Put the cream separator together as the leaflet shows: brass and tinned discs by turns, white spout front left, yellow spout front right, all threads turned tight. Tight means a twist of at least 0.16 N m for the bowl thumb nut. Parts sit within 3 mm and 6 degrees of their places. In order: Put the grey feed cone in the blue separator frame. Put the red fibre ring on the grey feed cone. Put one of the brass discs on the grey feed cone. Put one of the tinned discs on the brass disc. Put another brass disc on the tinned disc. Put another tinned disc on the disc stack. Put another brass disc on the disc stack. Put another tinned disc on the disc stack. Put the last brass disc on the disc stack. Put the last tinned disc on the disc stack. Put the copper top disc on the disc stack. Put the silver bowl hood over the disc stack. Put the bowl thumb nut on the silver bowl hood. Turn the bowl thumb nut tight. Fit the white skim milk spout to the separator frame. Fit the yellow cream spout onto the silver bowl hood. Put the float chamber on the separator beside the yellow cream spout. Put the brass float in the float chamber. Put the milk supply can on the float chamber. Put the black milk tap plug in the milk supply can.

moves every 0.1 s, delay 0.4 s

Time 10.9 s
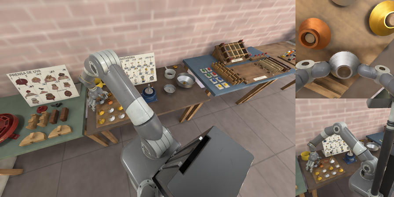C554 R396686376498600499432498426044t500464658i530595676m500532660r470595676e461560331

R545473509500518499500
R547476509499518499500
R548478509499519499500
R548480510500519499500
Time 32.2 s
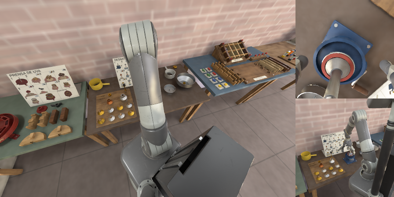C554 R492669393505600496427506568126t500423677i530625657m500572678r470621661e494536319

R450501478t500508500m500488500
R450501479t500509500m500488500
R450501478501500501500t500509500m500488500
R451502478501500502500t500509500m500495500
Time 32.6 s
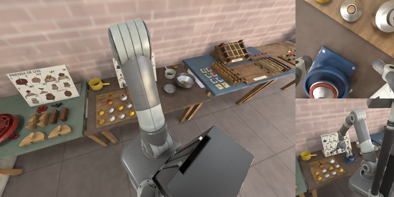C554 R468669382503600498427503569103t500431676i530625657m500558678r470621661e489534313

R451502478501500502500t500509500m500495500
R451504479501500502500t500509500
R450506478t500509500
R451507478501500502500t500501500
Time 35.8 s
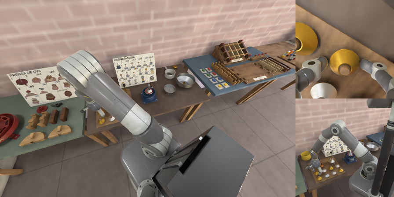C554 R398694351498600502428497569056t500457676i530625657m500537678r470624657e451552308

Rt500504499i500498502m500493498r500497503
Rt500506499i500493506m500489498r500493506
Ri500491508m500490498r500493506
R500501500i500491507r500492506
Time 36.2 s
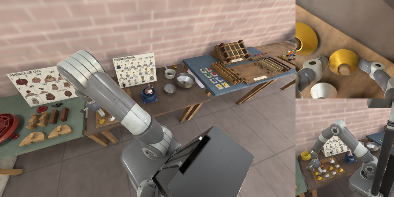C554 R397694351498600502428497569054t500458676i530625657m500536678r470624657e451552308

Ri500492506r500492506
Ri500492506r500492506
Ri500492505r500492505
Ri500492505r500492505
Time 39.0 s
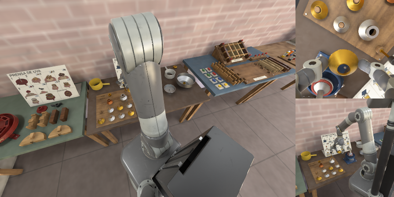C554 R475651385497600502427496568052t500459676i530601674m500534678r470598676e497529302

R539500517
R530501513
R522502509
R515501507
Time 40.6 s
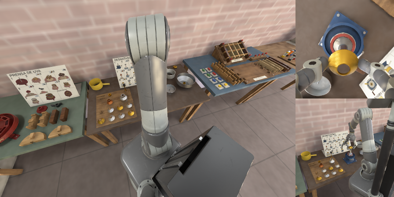C554 R504652398498600502427497568052t500459676i530601674m500534678r470598676e502532312

R500521500
R500521500
R500520500e494506510
R500517500
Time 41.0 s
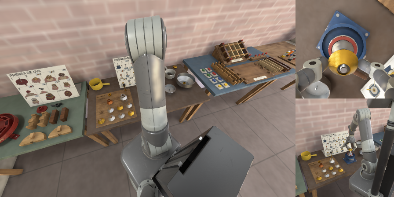C554 R504661398498600502427497568052t500459676i530601674m500534678r470598676e501534317

R500512500
R501506500t500503499m500496499
R500502500t500501500m500500501
Rt500498500m500502500
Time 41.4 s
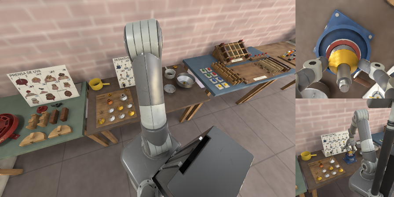C554 R504670398498600502427497568052t500459676i530601674m500534678r470598676e499537322

Rt500497500m500503500
Rt500496500m500503499
Rt500497500i500502499m500503500r500502499
Rt500501500i500512492m500504500r500514492
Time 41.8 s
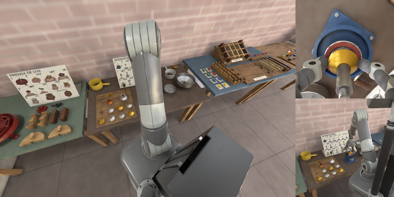C554 R504672398498600502427497568055t500457676i530601674m500536679r470598676e499537323

Rt500501500i500514491r500516491
Ri500514490r500514491
Ri500514490r500509494
Ri500510492r500506495
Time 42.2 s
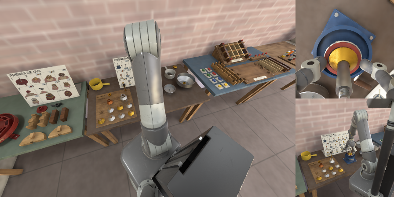C554 R504672398498600502427497568060t500455676i530603673m500539678r470601674e499537323

Ri500508494r500505496
Rr500508493
R500497500m500501500r500508493
R500492500i500501499
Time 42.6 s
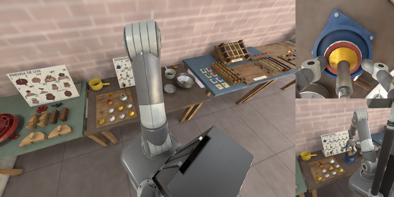C554 R504672398498600502427497568061t500456676i530621660m500541678r470615665e499537323

R496488497
R488487494500499500500
R476490489500498500500
R464496484500497500500
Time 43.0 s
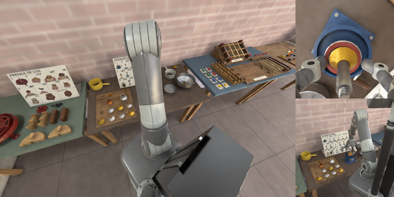C554 R504670398498600502427497568062t500456676i530623659m500541678r470623658e499537322

R457502480500496500500
R454506478500495500500
R452508478500495500500
R452509478500495500500
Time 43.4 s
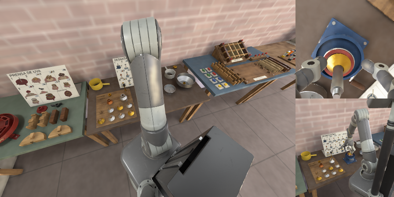C554 R494666393497600502425496566062t500456676i530623658m500541678r470625657e497534316

R452510478499494500500
R453511478499494500500
R453512478500495500500
R452512477500495501500
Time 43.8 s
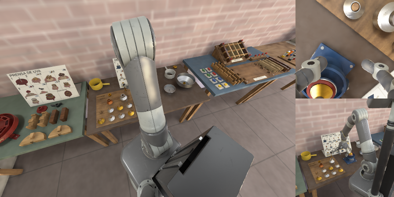C554 R474669384498600503421497561062t500456676i530623658m500541678r470625657e492533311

R452512478500494501500
R453512479500494501500
R453512478500495500500
R453511478500495500500
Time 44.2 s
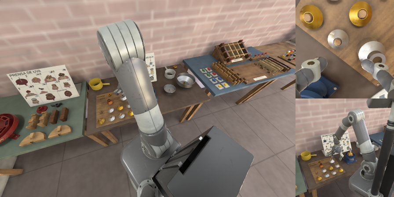C554 R452674374498600502416497554062t500456676i530623658m500541678r470625657e484535310

R456510479500495501500
R462509482500497501500
R471506486e483507494
R481504491500499501500
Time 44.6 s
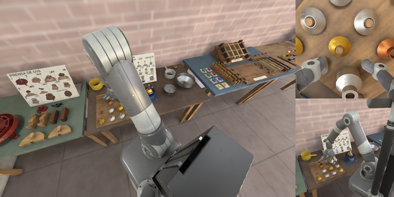C554 R431680364498600501412498547062t500456676i530623658m500541678r470625657e474538309

R489501496
hold
R500500499
hold
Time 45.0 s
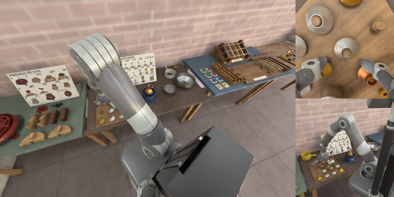C554 R418683358498600501410497544062t500456676i530623658m500541678r470625657e467541307

hold
R501503500
R501507499
R501512499
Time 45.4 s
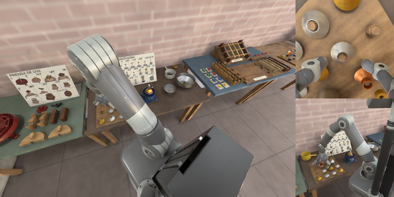C554 R417683357497600501410497544062t500456676i530623658m500541678r470625657e466542307

R501517500
R501520500
R501520500
R500514500
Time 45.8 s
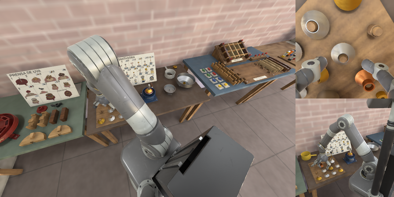C554 R417686357497600501410497544062t500456676i530623658m500541678r470625657e465543308

R500508500
R500504500
hold
hold
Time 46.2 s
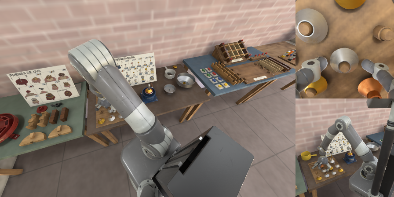C554 R418694357497600501410497544062t500456676i530623658m500541678r470625657e461547312

Rt500504500m500496500
R500501500m500495500
Rt500505500m500495500
Rt500505500m500495500
Rm500495500
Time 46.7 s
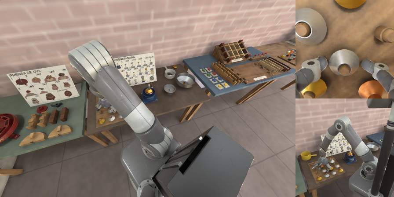C554 R418694357497600501410497544061t500456676i530623658m500541678r470625657e461547312

Rt500505500m500495500
Rt500501500m500499500
Rt500503500i500500499m500495499r500498502
Rt500506499i500496504m500491498r500493506
Ri500492507
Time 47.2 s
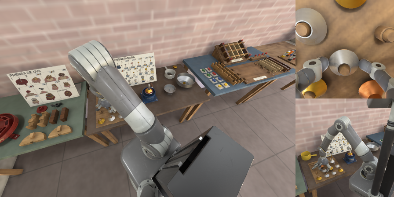C554 R418694357497600501410497544052t500459676i530623658m500535678r470625657e461547312

Rt500507499i500491507m500491498r500492506
Ri500492506r500492506
Ri500493505r500492506
Ri500494504r500492505
Ri500495503r500492505
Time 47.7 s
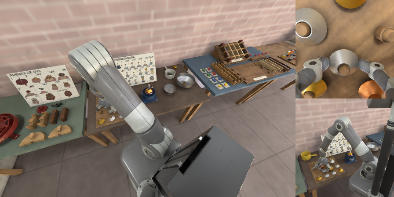C554 R418694357497600501410497544051t500459676i530618663m500534678r470619662e461547312

Ri500495503r500492505
R500498500i500496503r500492505
R500493500i500495503r500492505
R501484500i500497501r500494503
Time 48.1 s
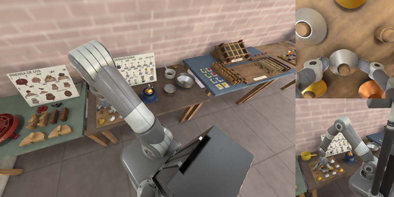C554 R418694357497600501410497544050t500460676i530608670m500534678r470608669e461547312

R503476501i500501499r500496502
R509469504i500500499
R516465508500501500500i500496502r500498501
R526464513500502500500
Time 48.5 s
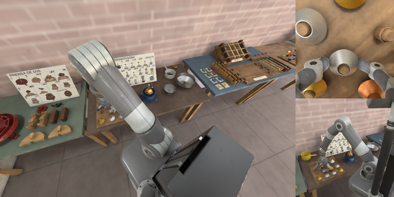C554 R418692357497600501410497544050t500460676i530603673m500534678r470600674e463545310

R533466516500503499500i500494503
R538469518
R539473518499502499500
R542476519499503499500
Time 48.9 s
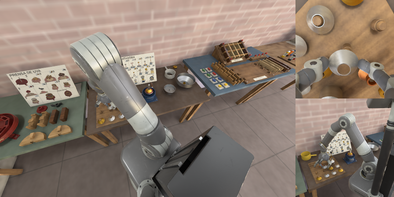C554 R423678359496600502410496544050t500460676i530601673m500534678r470597676e473537306

R543478520499503499500i500498501r500499500
R543480521500503499500
R544482522500503500500
R545484521500502500500
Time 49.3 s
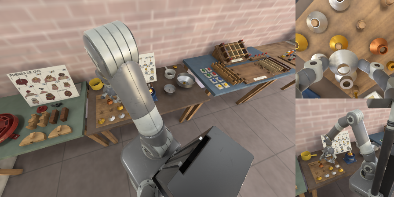C554 R440665367497600502412496548050t500460676i530597676m500534678r470596676e485532303

R545485521500503499500
R545487522500503499500
R546489522500502499500
R547492522500503499500
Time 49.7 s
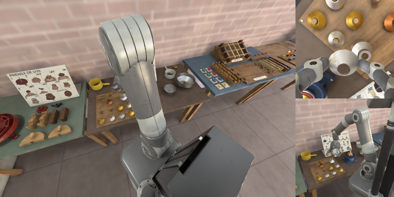C554 R460656377497600502414496551050t500460676i530595676m500534678r470595676e494529301

R546493522500503499500
R543496520
R539498518500502500500
R531500514
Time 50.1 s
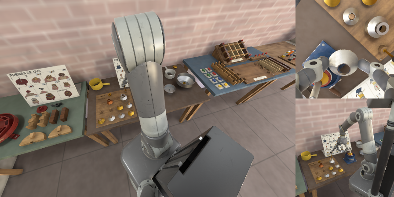C554 R480651386497600502416497554050t500460676i530595676m500534678r470595676e499529303

R524501511
R516502508
R511501505
R505501502
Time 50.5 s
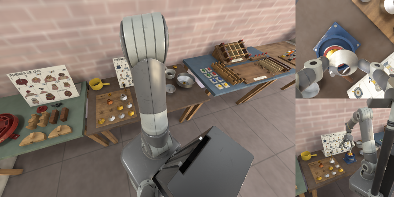C554 R498649395497600502418497557050t500460676i530595676m500534678r470595676e501530309

hold
R500500500500500499500
hold
hold
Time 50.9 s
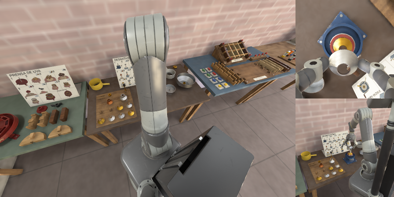C554 R505650398497600502418497557050t500460676i530595676m500534678r470595676e502531311

R499503500
R499507500
R499513500500500501500
R500518500
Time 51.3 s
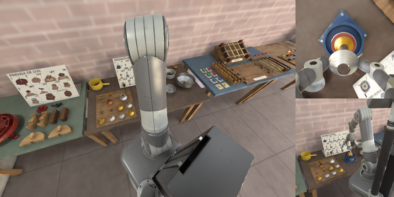C554 R505650398498600502418497557050t500460676i530595676m500534678r470595676e502531311

R500520500e493505510
R500521501
R499521500
R501521499
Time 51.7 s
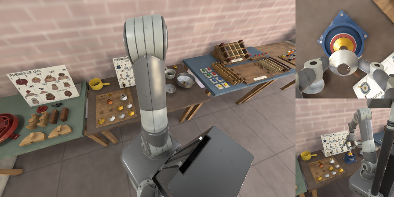C554 R504654398497600502418497557050t500460676i530595676m500534678r470595676e501533314

R500520500
R500519500
R500514500
R500509500t500505499m500493498r500499500
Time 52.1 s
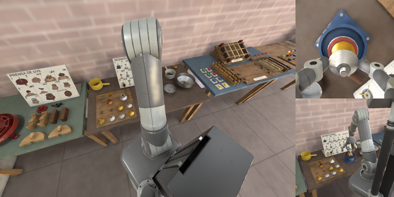C554 R504664398497600501418497557050t500460676i530595676m500534678r470595676e498535319

R500504500t500502500m500498500r500499500
Rt500499500m500501500r500501500
Rt500498500m500502500r500501500
Rt500496500m500503500
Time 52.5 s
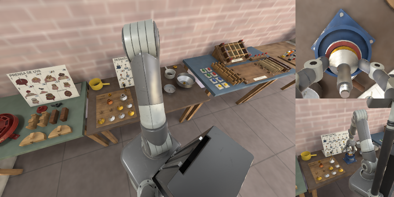C554 R504671398497600502418497557050t500460676i530595676m500534678r470595676e497537323

hold
Rm500502500
Rt500499500i500510495m500504500r500509495
Rt500501500i500517491m500503500r500517491
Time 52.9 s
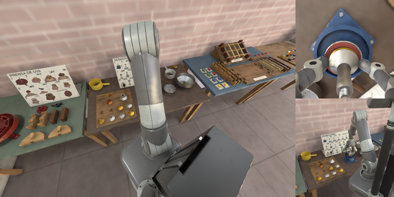C554 R504672398497600502418497557054t500458676i530595676m500536678r470596676e498537323

Ri500517490r500523486
Ri500514490r500516489
Ri500507494r500510492
Ri500508494r500508493
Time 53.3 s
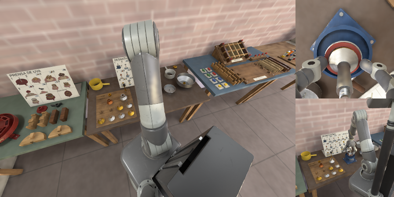C554 R504672398497600502418497557059t500456676i530603673m500539678r470603672e498537323

R500499500t500499500m500502500
R500495500i500508494
R499490499i500505496
R492488494i500505496r500501499
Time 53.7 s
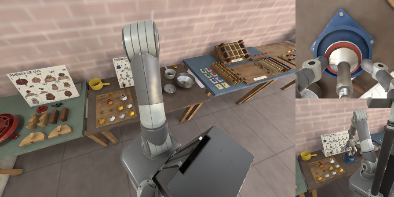C554 R504672398497600502418497557059t500457676i530612667m500540678r470620661e498537323

R483488489i500505495
R472492482i500505496
R463497475i500505496
R457502472
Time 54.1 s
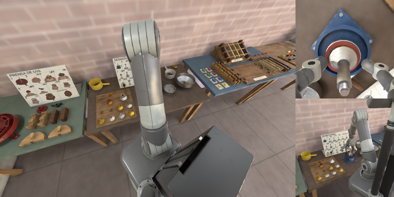C554 R503668397497600502418496557061t500457676i530620661m500541678r470624657e498536320

R455504471i500502498
R456506470
R456507470
R455508471
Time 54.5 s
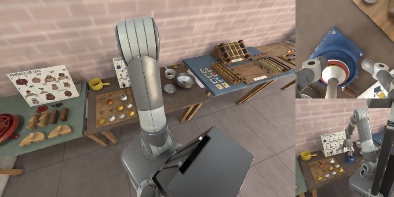C554 R488666387497600502418496557061t500457676i530624658m500542678r470624657e495532311

R455509471
R456509470
R456509470
R456510471
